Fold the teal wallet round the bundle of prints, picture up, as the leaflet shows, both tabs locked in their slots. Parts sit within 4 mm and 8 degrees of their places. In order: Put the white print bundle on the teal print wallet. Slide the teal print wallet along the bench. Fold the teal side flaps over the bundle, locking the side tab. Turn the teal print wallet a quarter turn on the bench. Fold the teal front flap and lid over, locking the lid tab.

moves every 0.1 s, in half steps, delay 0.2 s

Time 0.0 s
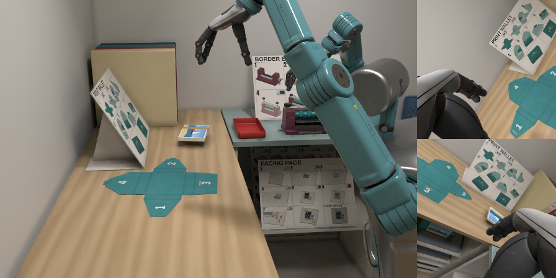C520 R580583596500600500405500530096t515488623i521606624m504606625e631582636 L511547522500600500595500470096t515512623i521394624m504394625e563554478

hold
Rt500499499i500502499
Rt500492497i500509496m500505498
Rt499485492i500520488m500512493
Rt501480487i500522484m500520486
Rt502482486i500517487m500515488
Rt499490491i500509491m500510492
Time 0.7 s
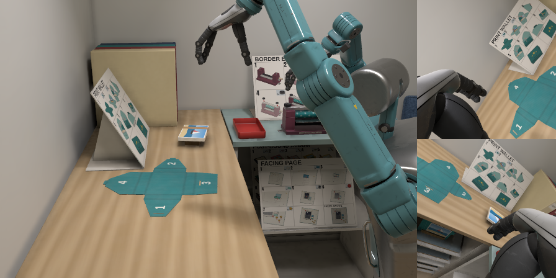C520 R580583596500600500405500530096t515481620i521612622m504611623e631582636 L511547522500600500595500470096t515512623i521394624m504394625e563554478

Rt499496495i500504495m500507495
hold
Rm500503497
Lm500502500
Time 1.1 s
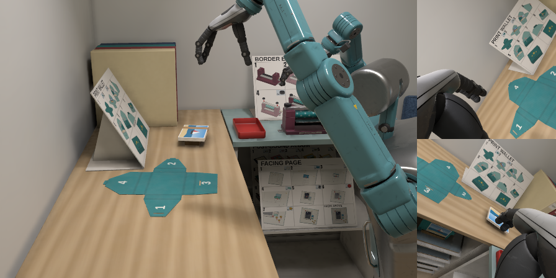C520 R580583596500600500405500530096t515465608i521629608m504627611e631582636 L511547522500600500595500470096t515512623i521394624m504394625e563554478

Li498500500m500519499
Li496500500m500544485
Li495500500m501556462
Lm502543456
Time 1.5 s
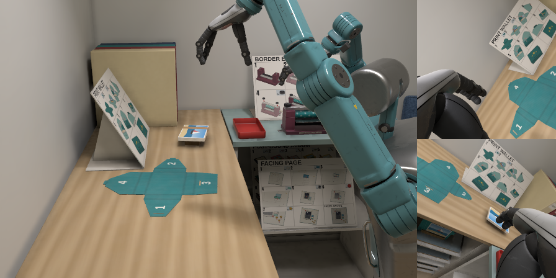C520 R580583596500600500405500530096t515464607i521629607m504630608e631582636 L511547522500600500595500470096t515512623i520394624m504405625e563554478

Li498500500m502519468
hold
Lm500502493
Lm500500495
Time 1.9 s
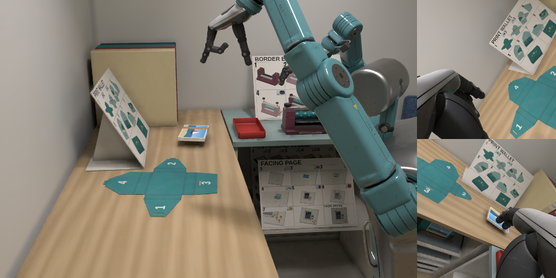C520 R580583596500600500405500530096t515464607i521629607m504630608e631582636 L511547522500600500595500470071t515512623i516396624m506456580e563554478

B503498504
B510492514
B519485527
B528478540
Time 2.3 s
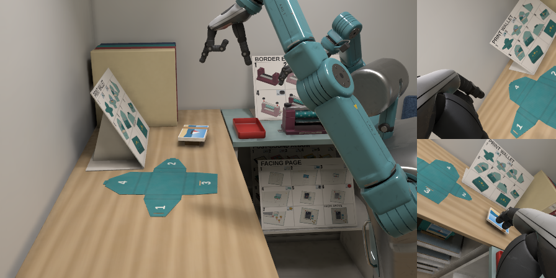C520 R579583596500600500404500529096t515464607i521629607m504630608e630582636 L511547522500600500596500470072t515512623i516395624m506456575e563554478

B537473552
B543469561
B548466567
B551464570
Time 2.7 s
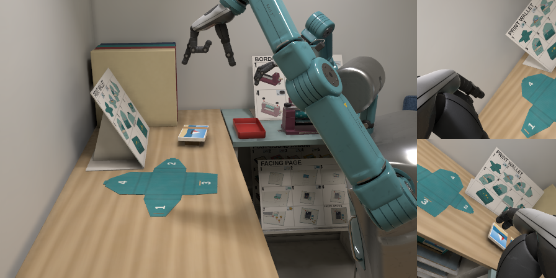C520 R556583598500600500401500516096t515464607i521629607m504630608e606582644 L498547516500600500599500484072t515512623i516395624m506456575e557554480

B551464571
B549465570
B546467565
B541470558
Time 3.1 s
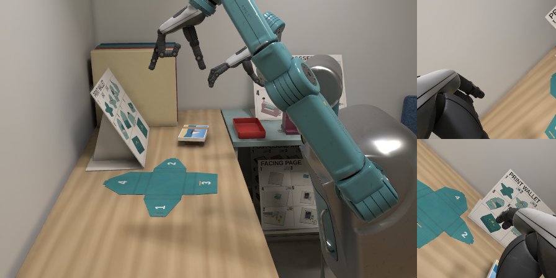C520 R519583596500600500400500494096t515464607i521629607m504630608e558582651 L480547503500600500600500506072t515512623i516395624m506456575e546554480

B534475549
B526481537
B517488524
B507494511
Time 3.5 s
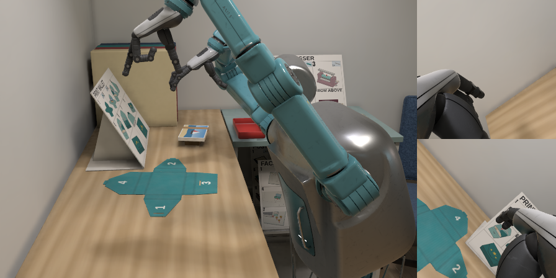C520 R491583588500600500403500478096t515464607i521629607m504630608e518582649 L469547490500600500597500522072t515512623i516395624m506456575e537554478

hold
hold
hold
hold
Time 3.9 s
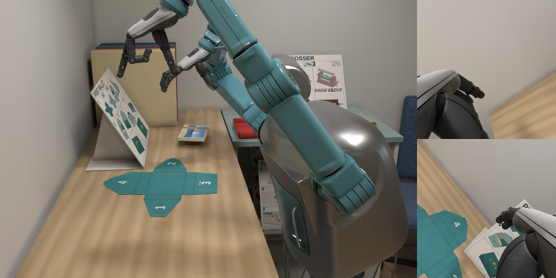C520 R487583586500600500403500475096t515464607i521629607m504630608e508582647 L468547487500600500597500525072t515512623i516395624m506456575e535554478

hold
hold
L500500500
R500502500 L498502500e498500488
Le497498478
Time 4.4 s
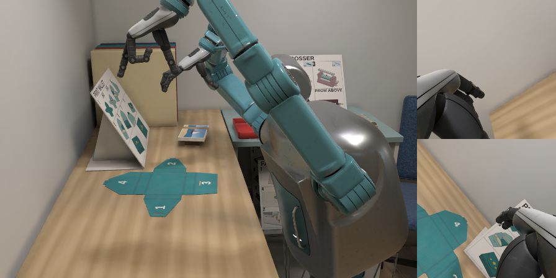C520 R486583586500600500403500475096t515464607i521629607m504630608e508582647 L468547487500600500597500525072t515512623i516395624m506456575e535554478

Re504496506 Le497496472
R498502500e506494508 L500502500e497494470
Re510490510 Le499492468
Re510488510 Le499490468
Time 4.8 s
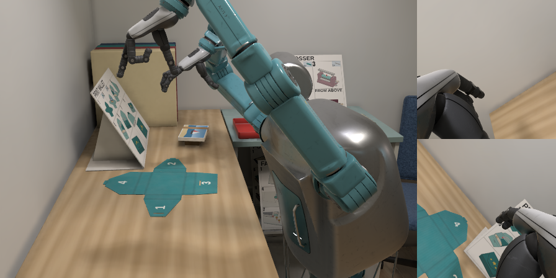C520 R486583586500600500403500475096t515464607i521629607m504630608e509581648 L468547487500600500597500525072t515512623i516395624m506456575e534553474

Re512486512 Le499488468
Re514484514 Le499486468
Re516484513 Le501486468
Re516482513 Le501484470
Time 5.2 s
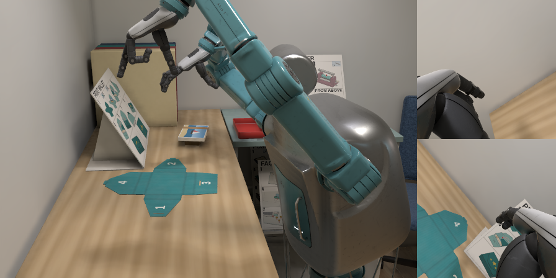C520 R486583586500600500403500475096t515464607i521629607m504630608e511579650 L468547487500600500597500525072t515512623i516395624m506456575e534551467

Re519480515 Le503484472
Re521478515 L498502500e503482474
Re521476515 Le505482476
Re520476513 Le505480478
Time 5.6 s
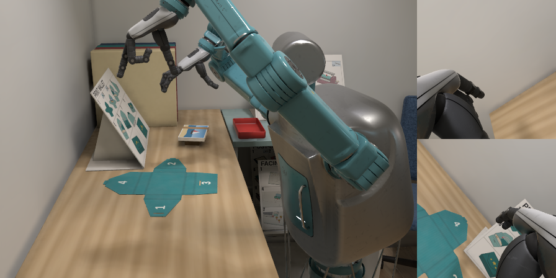C520 R486583586500600500403500475096t515464607i521629607m504630608e515575653 L468547487500600500597500525072t515512623i516395624m506456575e535548461

Re518476513 Le505480480
Re520474513 Le507480480
Re520474511 Le507480482
Re518474511 Le507480484
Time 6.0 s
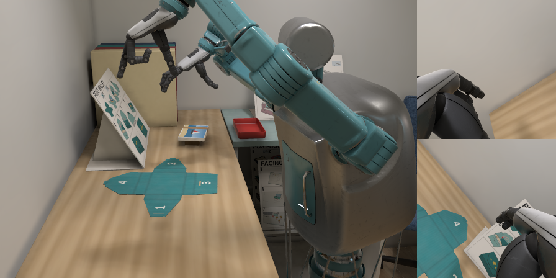C520 R486583586500600500403500475096t515464607i521629607m504630608e519570656 L467548487500600500597500525072t515512623i516395624m506456575e536544456

Re518474511 L500500500e508480486
Re516474509 Le508480486
Re516472509 Le508480488
Re516472507 Le508480488
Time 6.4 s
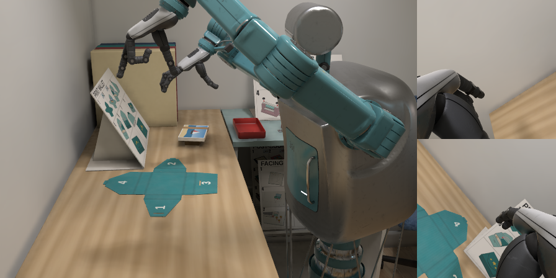C520 R486583586500600500403500475096t515464607i521629607m504630608e523564658 L467548487500600500597500526072t515512623i516395624m506456575e537539453

Re514472508 Le508480488
Re514470508 L500498500e508478490
R500498500e516468507 Le508478490
Re512472506 Le508480492
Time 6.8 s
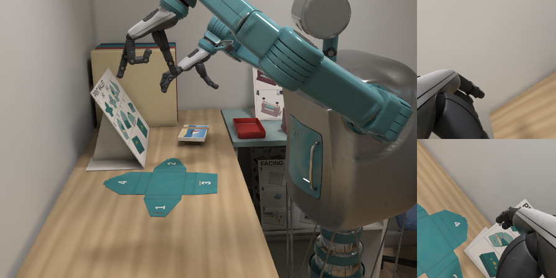C520 R486583586500600500403500475096t515464607i521629607m504630608e526558660 L467548487500600500597500525072t515512623i516395624m506456575e539535450

Re510478504 Le506484494
R500500500e508484504 L500500500e504488496
Re506486502 Le504488496
L502496500
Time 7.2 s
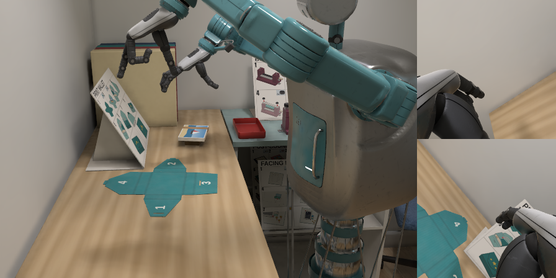C520 R486583586500600500403500475096t515464607i521629607m504630608e529552661 L468548487500600500597500525072t515512623i516395624m506456575e540531449

R502498500e504490502 Le502492498
Re504494504
hold
hold
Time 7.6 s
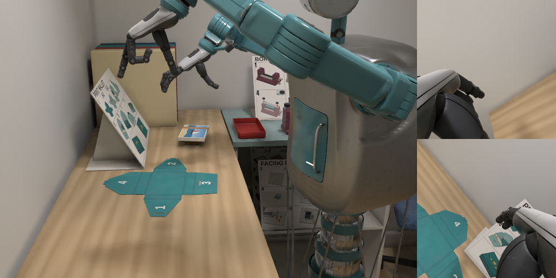C520 R486583586500600500403500475096t515464607i521629607m504630608e530550661 L468547487500600500597500525072t515512623i516395624m506456575e541529448

hold
hold
hold
R500480512500486498500t500504504i500496504m500496504 L500500504500506502500t500496501i500504501
R499460522500472498500t500510508i500490508m500490508 L500500506502514504500t500490501i499509501
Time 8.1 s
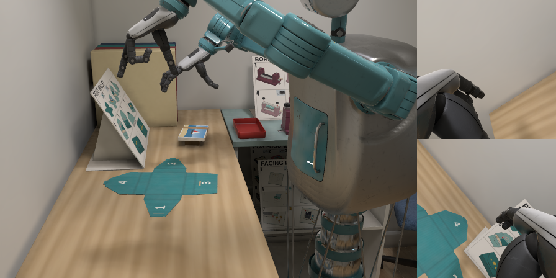C520 R486583586500600500403500475096t515464607i521629607m504630608e530550662 L468547487500600500597500525072t515512623i516395624m506456575e541529448

R499454528500466498500t500512510i500488510m500488510 L502500508502516504500t500489501i500511501
R499460528500466498500t500510507i500489508m500489508 L502500508502516504500t500487500i500513500
R497464528500466496500t500507505i500495504m500495504 L500500508502516504500t500488500i500513500
R497468528500466496500t500502502i500499501m501500500 L500500508502516504500t500487500i500513500
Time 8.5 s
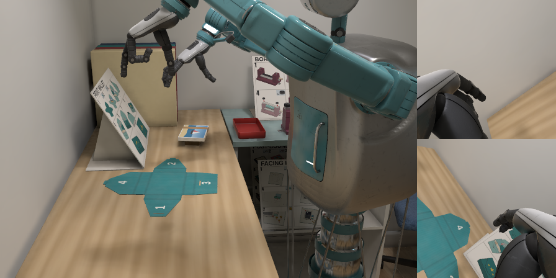C520 R486577590501600500409501459096t515472613i521621614m504622615e534551664 L468547488498600501598502518059t515504624i515403625m506456575e541530446

R499472528498466498500t500498499i500496502m500498501 L500500508502516504500t500486500i500512500
R501474528498466498500t500493495i500498501 L502502508502516504500t500492500i500507500m500500499
R499478528500466498500t500499499 L502502508502516504500t499500500i500501500m500501500
R499480528500468498500t500504502i500499500m500501500 L500502508502516504500t500498500i500502500
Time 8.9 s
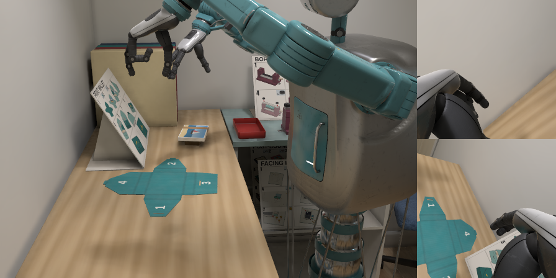C520 R486570595503600500422503438096t515478618i521616618m504618618e538552666 L468547490495600503600505506036t515489624i515419625m506456575e542532444

R499484528500468496500t500512505i500493503m500497501 L500502508502516504500t500496500i500506500m500500499
R499486528502466496500t500501500i500501500m500500501 L500502508502516504500t501483497i501518497m500500497
R499490526502466498500t500501500m500501500 L500502508502516504500t500498500i499500500m500499500
R499492526500466498500t500497499m500501500 L500502508502514504500m500500501
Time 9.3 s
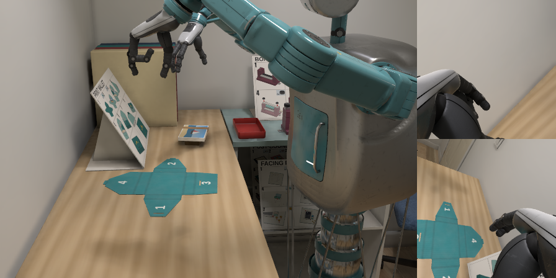C520 R486566601505600500440503420096t515479618i521612620m504616620e539552667 L468548492493600505600508494029t515485624i515424625m506457574e542534442

R499492528500466496500t501499500 L502504508502516504500i499491501
R499494528500466496500t500499500 L502504510502516504500
R499496526500466498500 L500504510502516504500i500499500
R499496528500466498500 L500504508502516502500
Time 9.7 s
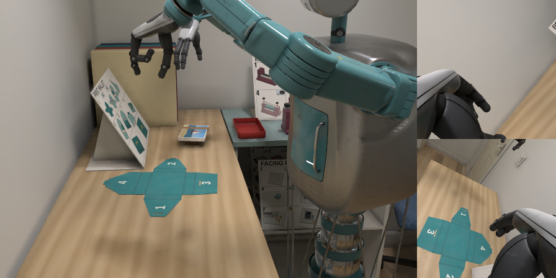C520 R486564607507600502462504408096t515479618i521615619m504616620e537552666 L468548494490599507598511483026t515481624i515425625m506457574e543536440

R499498528500468498500e488488490 L500504508502516504500
R497498526502468496500 L500504508502516504500
R499498526502466496500 L500504508502516504500
R499502528500466496500 L500504508502516504500e502506494
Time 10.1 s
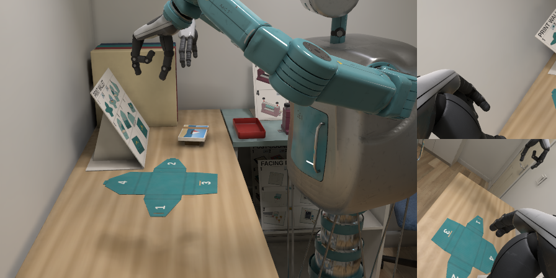C520 R486563613508600503486504401096t515479618i521615619m504615620e535551665 L468549496489599510595514472027t515482624i515424625m506457574e542539439

R499504528500466498500 L500504508502516504500
R499506526500466498500 L502506508502516504500
R499510526500466498500 L502512510502516504500
R499516526502468496500 L500520510502518504500
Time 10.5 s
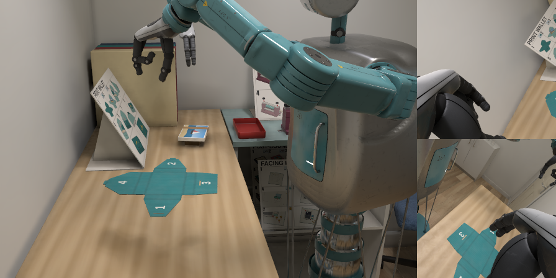C520 R486563619509599505511504401096t515479618i521615619m504615620e532549663 L468550498487598512590517461027t515482624i515424625m506457574e543541438

R499520526502468498500e496480492 L500526510502518504500
R499526526500468498500e504464496 L500534508502518504500
R501530526500468498500e506462496 L502542508502518504500
R501536528500466498500e506464494 L500552508502518504500
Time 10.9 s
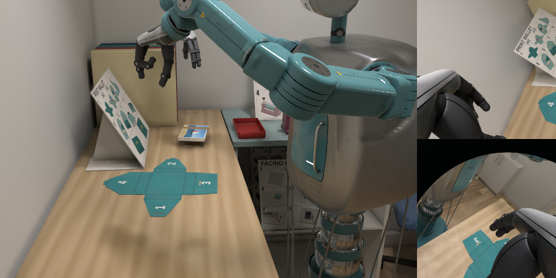C520 R486566625510599508535504407096t515479618i521615619m504615620e529548661 L468554500486598516584520450027t515482624i515424625m506457574e542545436

R499540528500466498500e498466490 L500560508502518504500
R499546528502466496500e496474488 L500566510502518504500
R499550528502466496500e494490490 L500574510502518504500
R499554528500466498500e490498492 L500580508502518504500
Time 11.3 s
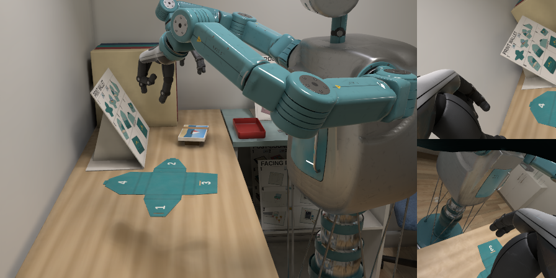C520 R486573631509599509557502418096t515479618i521615619m504615620e530540660 L469565502485597519576523439027t515482624i515424625m506457574e543553434

R499558528500466498500e490506494 L500586508502518506500
R501560526500466498500e488510494 L500590510502518506500
R501564526500466498500 L500594510502520504500
R499568528500466498500 L500598510504520504500
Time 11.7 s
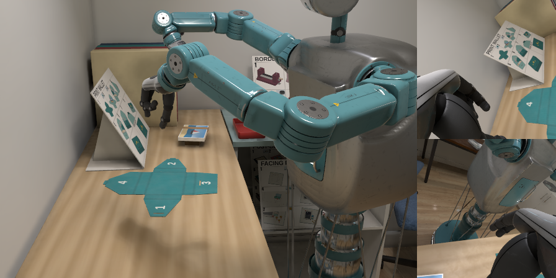C520 R485585637509599511576501435096t515479618i521615619m504615620e528539658 L469581504485596522566527430027t515482624i515424625m506457574e544564433

R499570528500466498500e486536500 L500602510504518504500
R499572526500466498500e486540500 L500604510502518504500
R501576528502468498500e488536500 L500606510500518504500
R499578528502468498500e488528496 L500608510502518504500
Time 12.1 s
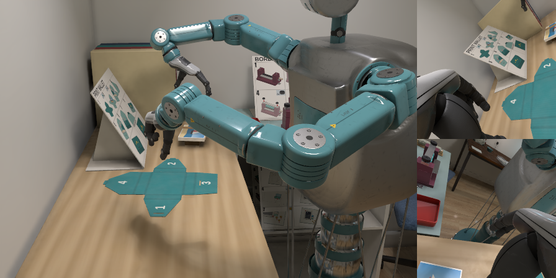C520 R485599643508599513590499456096t515479618i521615619m504615620e525544657 L469602506485595527555531422027t515482624i515424625m506457574e545578434

R499580526500466498500 L500610510502518506500
R499578526500468498500 L500606508502516506500e503550536
R501550518500478498500e492518494 L500568506500512504500
R502518508 L502526504
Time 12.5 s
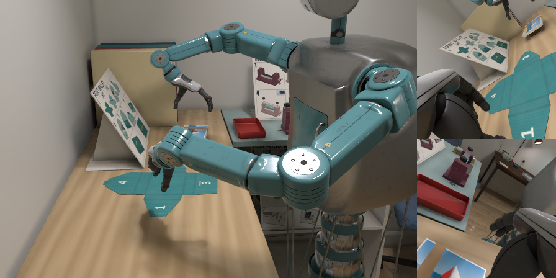C520 R485616649506599515598497479096t515479618i521615619m504615620e522551656 L469625508486594530543533416027t515482624i515424625m506457574e546591439

L500504500500500500500
L500498500
hold
hold
